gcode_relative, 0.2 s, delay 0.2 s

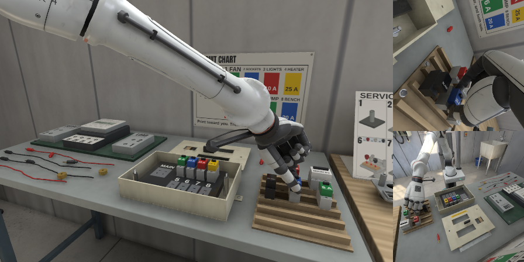R 672 -382 893, 10 -54 -83, 99 16 2, 16, tips 21 42 177, 21 97 178, 9 62 106, -14 57 93, -30 55 84. Base. Camera 108 -402 1189, 84 46 -30, 47 -88 -1

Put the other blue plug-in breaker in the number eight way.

G91 G1 X-3.7 Y7.1 Z33.3 A0.0 B0.0 C0.0 S0.4
M100 (thumb) 0.4 9.3 -3.3
M100 (index) 1.3 -8.8 -3.5
M100 (middle) 0.0 0.0 -2.6
M100 (ring) 0.0 0.0 -1.5
M100 (little) 0.5 0.5 -2.8
